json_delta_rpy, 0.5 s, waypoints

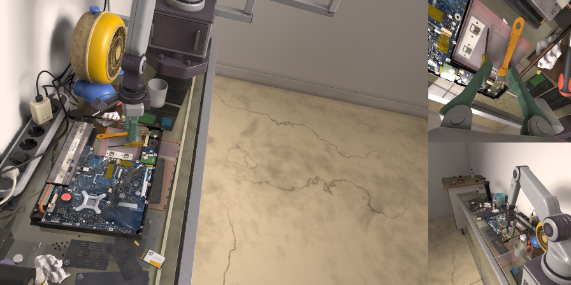R 433 -70 32, 0 0 -100, -94 -35 0, 29. Camera 1096 66 708, -70 10 -70, -6 98 20

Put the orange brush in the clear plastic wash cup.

{"arm": {"position": {"x": -7.7, "y": -4.3, "z": 0.0}, "rotation": {"roll": -0.1, "pitch": 0.0, "yaw": 0.7}}}
